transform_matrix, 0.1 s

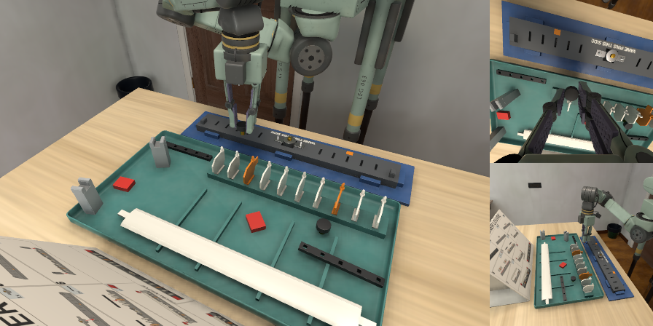R 584 16 121, 1 -1 -100, -33 94 -1, 24. Base. Camera 1009 312 468, -61 -42 -67, -55 83 -2
matrix: -0.944 -0.330 0.012 0.584 -0.330 0.944 -0.006 0.016 -0.009 -0.010 -1.000 0.121; gripper: 0.024
base: 0.000 0.000 0.000

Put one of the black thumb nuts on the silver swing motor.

matrix: -0.728 -0.685 -0.003 0.533 -0.685 0.728 -0.006 0.041 0.006 -0.002 -1.000 0.110; gripper: 0.019
